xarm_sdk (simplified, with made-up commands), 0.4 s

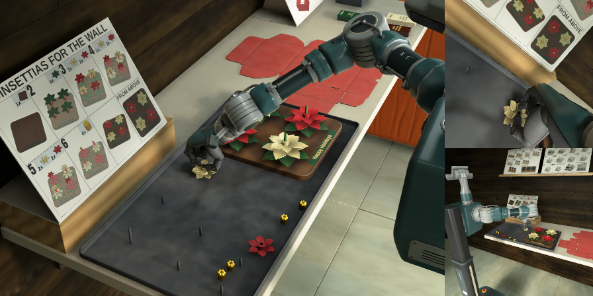R 629 -204 22, 0 -1 -100, 100 -7 0, 4, tips 18 32 106, 18 60 108, 7 43 68, -10 40 61, -21 40 55. Base. Camera 32 806 955, 38 -71 -60, -88 -47 -1
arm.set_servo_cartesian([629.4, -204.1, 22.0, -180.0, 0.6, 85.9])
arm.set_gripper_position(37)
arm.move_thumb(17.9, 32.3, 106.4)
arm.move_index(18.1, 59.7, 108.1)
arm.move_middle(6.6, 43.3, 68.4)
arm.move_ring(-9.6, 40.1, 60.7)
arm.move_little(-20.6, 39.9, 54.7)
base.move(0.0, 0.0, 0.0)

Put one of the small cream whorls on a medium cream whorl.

arm.set_servo_cartesian([628.2, -216.2, 73.9, -180.4, 0.4, 84.3])
arm.set_gripper_position(0)
arm.move_thumb(17.9, 39.3, 103.7)
arm.move_index(19.2, 52.0, 104.2)
arm.move_middle(6.6, 43.4, 63.5)
arm.move_ring(-9.6, 40.1, 57.7)
arm.move_little(-21.0, 40.7, 51.5)
base.move(0.2, -0.2, 0.0)
